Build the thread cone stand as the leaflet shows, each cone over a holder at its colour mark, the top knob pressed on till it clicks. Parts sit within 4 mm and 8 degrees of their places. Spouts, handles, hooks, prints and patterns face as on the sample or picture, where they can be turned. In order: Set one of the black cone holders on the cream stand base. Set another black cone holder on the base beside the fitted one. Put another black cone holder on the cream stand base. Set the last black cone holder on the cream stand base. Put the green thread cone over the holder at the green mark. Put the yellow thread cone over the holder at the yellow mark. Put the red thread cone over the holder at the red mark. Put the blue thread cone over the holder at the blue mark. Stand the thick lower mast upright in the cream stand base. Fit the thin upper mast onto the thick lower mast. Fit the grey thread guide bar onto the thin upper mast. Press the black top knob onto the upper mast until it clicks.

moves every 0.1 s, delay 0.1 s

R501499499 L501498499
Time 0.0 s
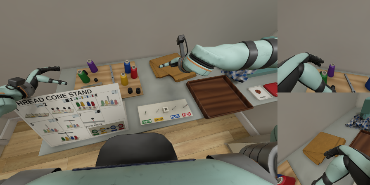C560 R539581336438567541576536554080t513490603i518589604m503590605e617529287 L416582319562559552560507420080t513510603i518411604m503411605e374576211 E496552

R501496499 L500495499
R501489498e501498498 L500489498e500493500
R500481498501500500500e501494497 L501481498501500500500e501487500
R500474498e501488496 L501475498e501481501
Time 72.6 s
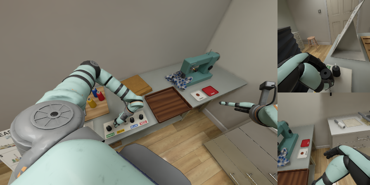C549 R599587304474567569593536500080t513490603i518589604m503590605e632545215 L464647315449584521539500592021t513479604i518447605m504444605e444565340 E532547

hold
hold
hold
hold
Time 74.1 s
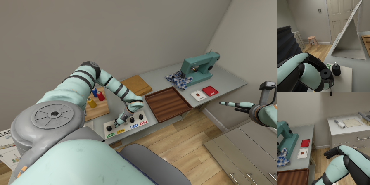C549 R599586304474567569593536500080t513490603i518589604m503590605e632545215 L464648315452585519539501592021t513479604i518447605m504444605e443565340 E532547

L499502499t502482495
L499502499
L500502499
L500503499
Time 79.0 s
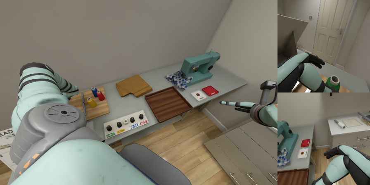C549 R600586305474567569593536500080t513490603i518589604m503590605e632545215 L340638348423556532539500592070t513503605i518419605m503419606e404555322 E532547

hold
hold
hold
hold
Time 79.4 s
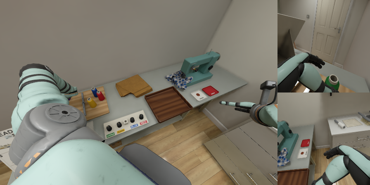C549 R599586304474567569593536500080t513490603i518589604m503590605e632545215 L340638348424556533539500592070t513503605i518419605m503419606e404555321 E532547

hold
hold
L501498498
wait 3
L496506501t500496500i500504500m500504500
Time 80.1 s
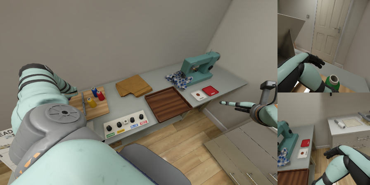C549 R599586304474567569593536500080t513490603i518589604m503590605e632545215 L340638348424556533539500592070t513503605i518419605m503419606e404555321 E532547

L492513502
L491516503i500504500m500504500
L491516504t499497500i500504500m500505500
L492514503t499497500i500504500m500505500
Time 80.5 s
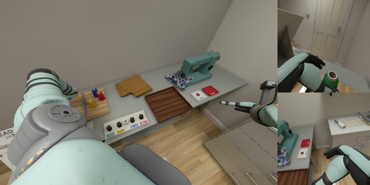C549 R599586304474567569593536500080t513490603i518589604m503590605e632545215 L337645349424556532539500592063t513499605i518423605m503423606e406566322 E532547

L494510501t500497500i500504500m500505500
L497505499t500497500i500504500m500505500
Lt500497500i500504500m500505500
L500498499t500497500i500504500m500505500
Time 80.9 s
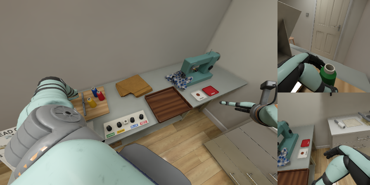C549 R599586304474567569593536500080t513490603i518589604m503590605e632545215 L335649350424556533539500592053t513495605i517429605m503430606e407571321 E532547

Lt500497500i500504500m500506500
Lt500497500i500505500m500506500
Lt500497500i500505500m500506500
Lt500496500i500505500m500506500
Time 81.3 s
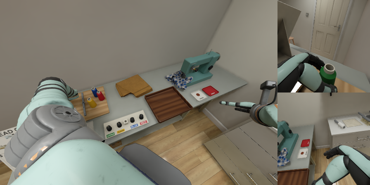C549 R599586304474567569593536500080t513490603i518589604m503590605e632545215 L334649350424556533539500592045t513492605i517433605m503436606e407571321 E532547

Li500505500m500501500
Lt500501500i500505500
Li500506500m500499499
Li500506500
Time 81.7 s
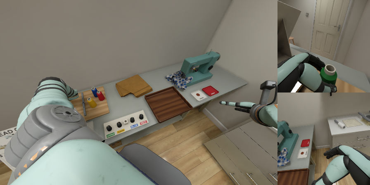C549 R599586304474567569593536500080t513490603i518589604m503590605e632545215 L334649350424556533539500592040t513492605i517440606m503437606e407571321 E532547

Li500504500
Lt500492499i500504498m500504499
Lt501483498i500508498m500506499
Lt502476496i500512496m501508498
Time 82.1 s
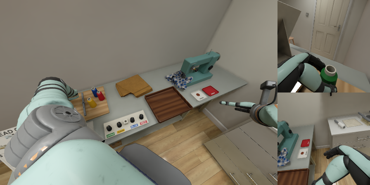C549 R599586304474567569593536500080t513490603i518589604m503590605e632545215 L334649350424556533539500592037t513490604i518442605m503439605e407571321 E532547

Lt501479497
Lt501478496i499515496m500508498
Lm500509498
L501496498501499500500
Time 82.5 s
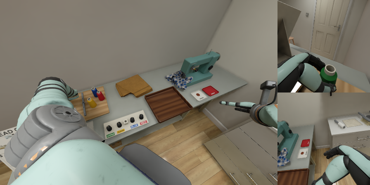C549 R599586304474567569593536500080t513490603i518589604m503590605e632545215 L334649350424556533539500592036t513490604i518443605m503440605e407571321 E532547

L502487498501498501500t502478496
L505477496501496503500
L517471490502491506500
L530468485502486510500
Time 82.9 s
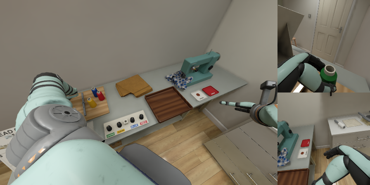C549 R600586304474567569593536500080t513490603i518589604m503590605e633545215 L340639347417550526530500595035t513490605i517443605m503441605e407562322 E532547

L543473484502484513500
L552481486503483513500
L557488491502484513500
L559493495501486512500
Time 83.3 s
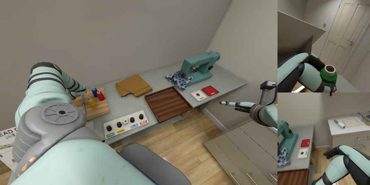C549 R599586305474567569593536500080t513490603i518589604m503590605e632545215 L362632342406533507507500600035t513490605i517443605m503441605e412557328 E532547

L559496497501489509500
L559497497500492507500e522506512
L560497495499495505500
L560497493498498502500
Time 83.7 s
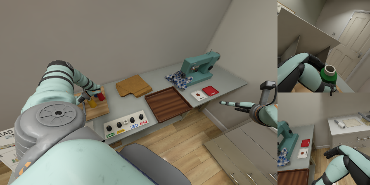C549 R599586304474567569593536500080t513490603i518589604m503590605e632545215 L388631340403524498498501600035t513490605i517443605m503441605e421559333 E532547

L559497490497503500500
L558496487497507497500
L557495483497510495500
L555493478497513493500
